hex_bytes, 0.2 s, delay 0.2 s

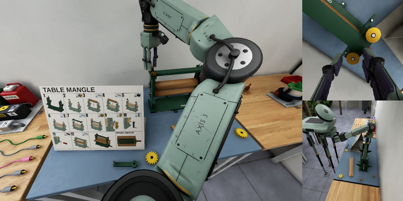R 1 236 522, 1 100 0, -67 0 -74, 42. Base. Camera 513, 0 68 73, 100 0 0

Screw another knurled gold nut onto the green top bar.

73E75773089379C8009DB800800800
